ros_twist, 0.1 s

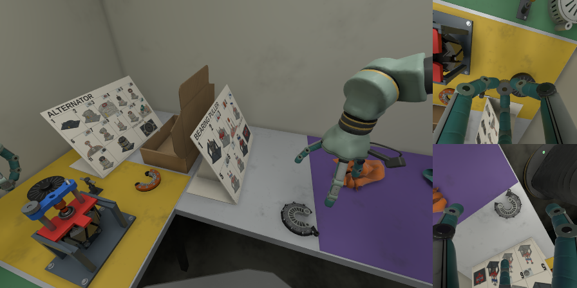R 392 -343 1028, 0 0 -100, 0 100 0, 142, tips 0 -82 147, 71 41 147, -71 41 147. L 504 478 1014, 1 0 -100, -31 95 0, 22, tips 0 19 146, 17 -9 146, -16 -9 146. Base. Camera 111 -12 1390, 78 -12 -62, -15 -99 0

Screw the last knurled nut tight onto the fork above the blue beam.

right_twist: {linear: {x: 0.000, y: 0.000, z: 0.000}, angular: {x: 0.00, y: 0.00, z: 0.00}}
right_gripper: {position: 0.142}
right_thumb: {thumb_x: 0.000, thumb_y: 0.000, thumb_z: 0.000}
right_index: {index_x: 0.000, index_y: 0.000, index_z: 0.000}
right_middle: {middle_x: 0.000, middle_y: 0.000, middle_z: 0.000}
left_twist: {linear: {x: -0.058, y: -0.210, z: 0.103}, angular: {x: -0.03, y: 0.07, z: 1.41}}
left_gripper: {position: 0.007}
left_thumb: {thumb_x: 0.000, thumb_y: 0.000, thumb_z: 0.000}
left_index: {index_x: 0.000, index_y: 0.000, index_z: 0.000}
left_middle: {middle_x: 0.000, middle_y: 0.000, middle_z: 0.000}
cmd_vel: {linear: {x: 0.000, y: 0.000}, angular: {z: 0.00}}
